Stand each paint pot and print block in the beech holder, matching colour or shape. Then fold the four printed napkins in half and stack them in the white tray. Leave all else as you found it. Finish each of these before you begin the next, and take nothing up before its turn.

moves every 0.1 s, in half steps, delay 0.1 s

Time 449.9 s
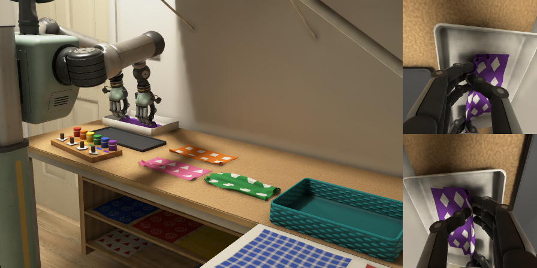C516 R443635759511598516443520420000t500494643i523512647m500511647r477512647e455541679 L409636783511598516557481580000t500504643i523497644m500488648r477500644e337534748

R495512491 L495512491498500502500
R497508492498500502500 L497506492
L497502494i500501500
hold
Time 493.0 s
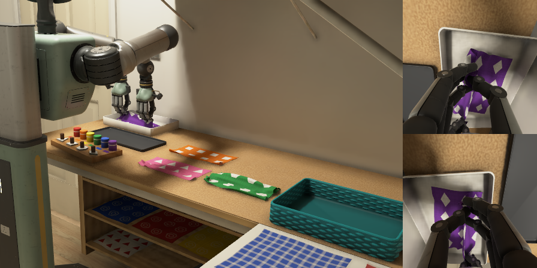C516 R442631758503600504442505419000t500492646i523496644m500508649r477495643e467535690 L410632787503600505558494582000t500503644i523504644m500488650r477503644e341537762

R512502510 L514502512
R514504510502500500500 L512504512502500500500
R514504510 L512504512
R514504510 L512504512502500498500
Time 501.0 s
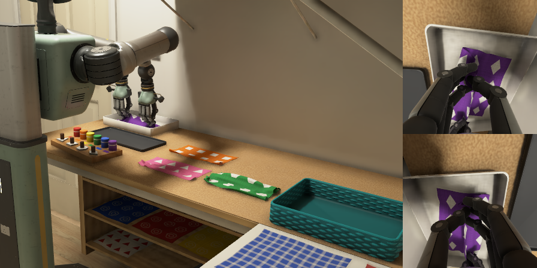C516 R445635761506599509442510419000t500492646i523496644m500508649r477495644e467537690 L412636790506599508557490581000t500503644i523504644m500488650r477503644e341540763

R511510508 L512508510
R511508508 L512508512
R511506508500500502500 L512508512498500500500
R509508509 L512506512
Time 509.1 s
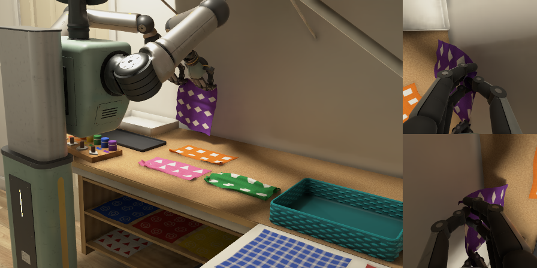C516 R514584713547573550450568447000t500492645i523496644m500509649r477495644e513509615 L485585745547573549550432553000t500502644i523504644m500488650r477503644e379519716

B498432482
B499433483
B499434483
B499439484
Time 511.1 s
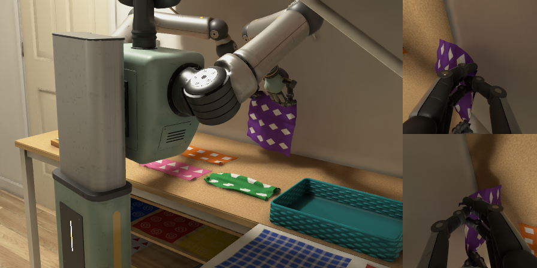C516 R580584650553573543443568454000t500492645i523496644m500509649r477495644e566509553 L555585685553573543557432546000t500502644i523504644m500488650r477503644e446519671

hold
hold
hold
hold
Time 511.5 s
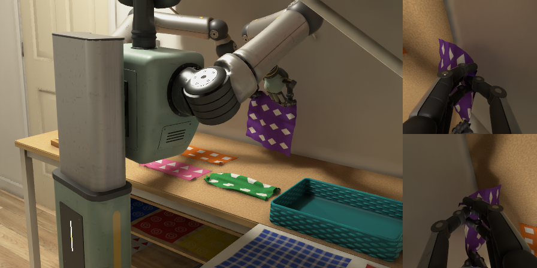C516 R580584650553573543443568454000t500492645i523496644m500509649r477495644e566509553 L555585685553573543556432546000t500502644i523504644m500488650r477503644e446519671

hold
hold
hold
hold
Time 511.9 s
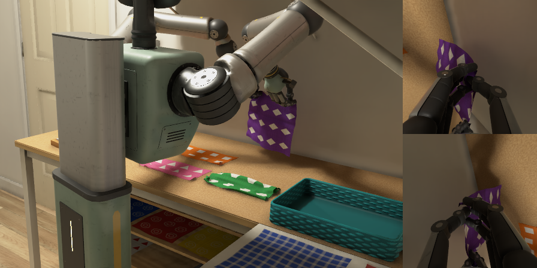C516 R580584650553573543443568454000t500492645i523496644m500509649r477495644e566509553 L555585685553573543556432546000t500502644i523504644m500488650r477503644e446519671

hold
hold
hold
hold
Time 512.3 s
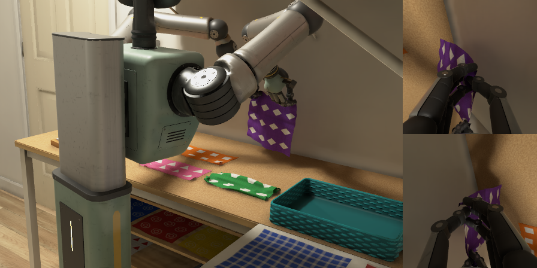C516 R580584650553573543443568454000t500492645i523496644m500509649r477495644e566509553 L555585685553573543556432546000t500502644i523504644m500488650r477503644e446519671

hold
hold
hold
hold
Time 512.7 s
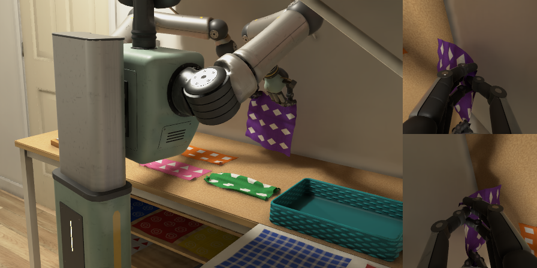C516 R580584650553573543443568454000t500492645i523496644m500509649r477495644e566509553 L555585685553573543556432546000t500502644i523504644m500488650r477503644e446519671

hold
hold
hold
hold
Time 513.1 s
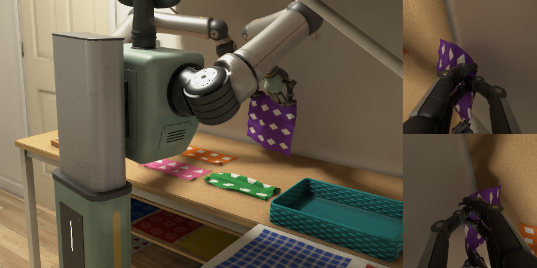C516 R580584650553573543443568454000t500492645i523496644m500509649r477495644e566509553 L555585685553573543556432546000t500502644i523504644m500488650r477503644e446519671

hold
R510500499500498500500 L508500497500498500500
R522502499498498502500 L516502496498498502500
R534506499499496504500 L527504492497496505500
R542508500499496504500 L533506491
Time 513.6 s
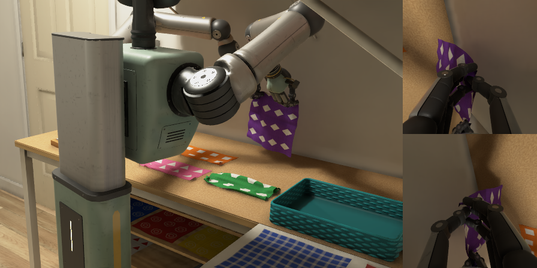C516 R583584650551574543443567452000t500492645i523496644m500509649r477495644e567510552 L557585685551574543557433548000t500502644i523504644m500488650r477503644e449519670

R544508498497496505500 L535506491498496502500
R542506500496494503500 L531506491497494505500
R542506500496494503500 L531506493497494505500
R542508500497496505500 L533506493496494503500
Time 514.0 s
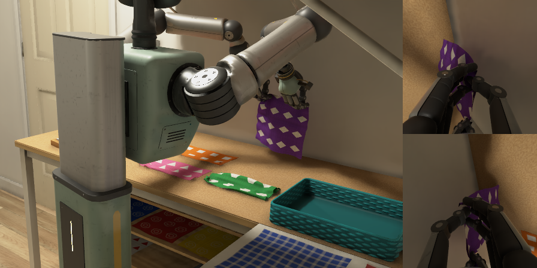C516 R592587651548576543444564448000t500492645i523496644m500509649r477495644e571512549 L565587684547577543557436552000t500502644i523504644m500488650r477503644e458519667

R545506502497496505500 L533506493496494503500
R544508500497494505500 L533506493497496505500
R542508500498494502500 L531508493497496505500
R540508500496496503500 L529508492499494504500
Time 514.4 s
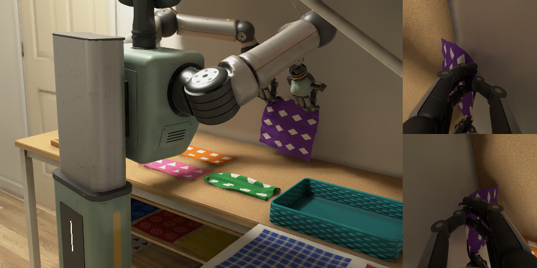C516 R602589652543579543444561444000t500492645i523496644m500509649r477495644e574516548 L573589683543579542557439556000t500503644i523504644m500488650r477503644e468520662

R532516497495496507500 L523518493497496505500
R521528495493496509500 L515528492493496507500
R507536493491498509500 L503534492491498509500
R494538489491500507500 L492536489491500509500
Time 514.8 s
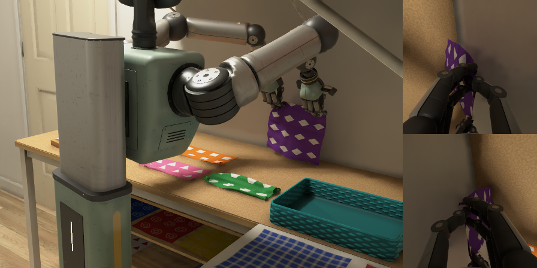C516 R609594652538583540442555440000t500492645i523496644m500509649r477496644e575519549 L578594681538583540558444560000t500503644i523504644m500488650r477503644e476523658

R484536484491500507500 L482536486491500507500
R479532481493500507500 L479532481493500507500
R476530477493502507500e501508504 L476530477493500507500
R478530475493502507500e501506504 L476530477493500507500
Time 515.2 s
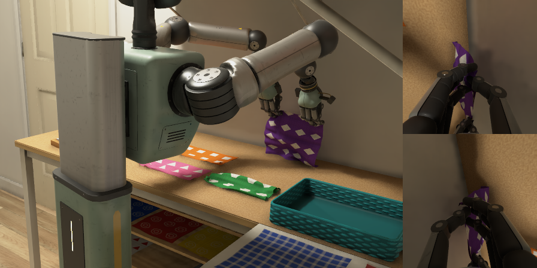C516 R605602648533588535439548437000t500492645i523496644m500509649r477496644e576522550 L574603678533588535561452563000t500503644i523504644m500488650r477503644e478526658

R476528477493500505500 L477530479493500505500
R476530477493500507500 L476530477493500505500
R476530477495500507500 L475530477493500507500
R478528475495500505500 L476528477493500507500
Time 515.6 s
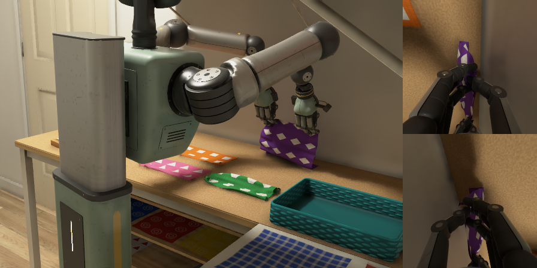C516 R601609643528591530437541435000t500492645i523496644m500509649r477496644e577523550 L569610673529591530563458565000t500503644i523504644m500488650r477503644e477529660

R476528473493500505500 L476526475495500507500
R476528475493500507500 L474526475495500507500e500508502
R476528475495500507500 L474528475493500505500e500508502
R476526475495500507500 L474528475493500505500e501514504
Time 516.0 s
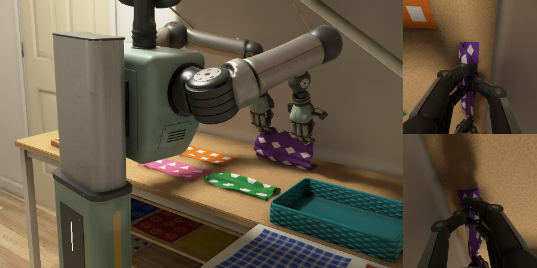C516 R596616638524593526435535433000t500492645i523496644m500509649r477496644e578526548 L564616668524593526565464567000t500503644i523504644m500488650r477503644e477531661

R476526475493500505500 L474528475495500507500
R474526475493500505500 L476526477495500505500
R474528475495500507500 L475526477493500505500
R476528475495500507500 L474526475493500507500
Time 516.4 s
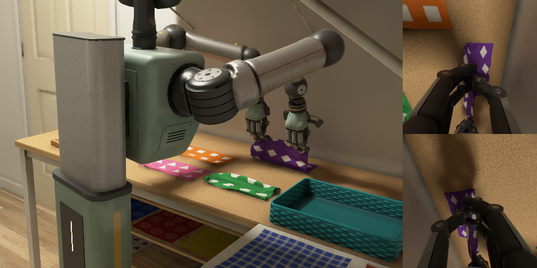C516 R591622633520596521434529431000t500493645i523496644m500509649r477496644e580528547 L559623663521595522566470569000t500503644i523504644m500488650r477503644e476533662

R476526473493500505500 L474528473495500507500
R476526473493500505500 L476526475495500505500
R476526475495500507500 L474526475493500505500e502504500
R474526475495500507500 L474526475493500507500e505494495
